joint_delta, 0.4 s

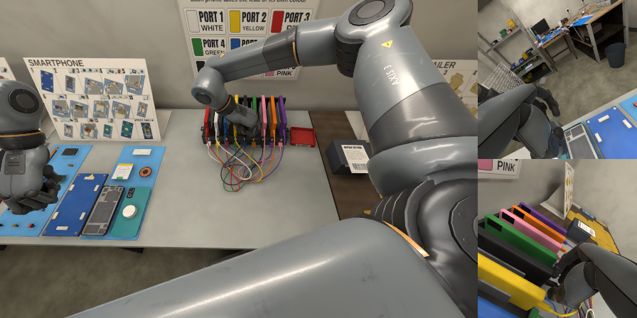R joints 95 45 -106 82 -88 98 -15, 532 -174 101, 10 -3 -100, -37 -93 -1, 16, tips 17 31 124, 25 63 124, 6 63 124, -13 40 67. L joints 107 84 -123 98 -67 102 11, 407 360 175, 2 9 -100, 98 -22 0, 8, tips 18 -29 108, 25 -63 109, 6 -44 75, -13 -40 66. Torso joints 637. Base. Head -17 56. Camera 118 -21 579, 53 -17 -83, -30 -95 0

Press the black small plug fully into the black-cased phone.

R494495499491500497496499t500502500i499499500m500499500r500500500 L500500500500500500500499t500500500i500501500m500501500r500500500 B500500500
